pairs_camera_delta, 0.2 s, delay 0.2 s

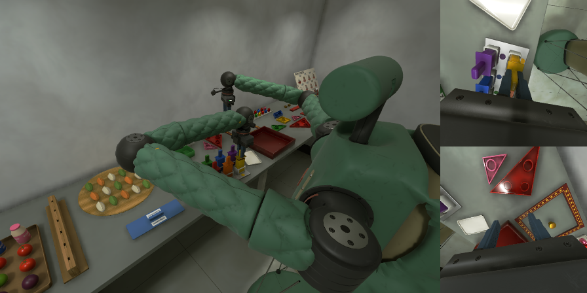R 41 -204 1282, -2 84 53, -29 -52 81, 60. L 105 39 1042, -2 84 54, 59 44 -68, 11. Base. Camera 1515, 2 -84 -54

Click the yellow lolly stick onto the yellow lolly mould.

R: position x=+1 y=+0 z=-1 rotation rx=-0.1 ry=+0.0 rz=+0.0 | L: position x=+0 y=+14 z=+9 rotation rx=+0.1 ry=+0.0 rz=+0.1 grip=-5 | base forward=+0 left=+0 turn_left=+0.0
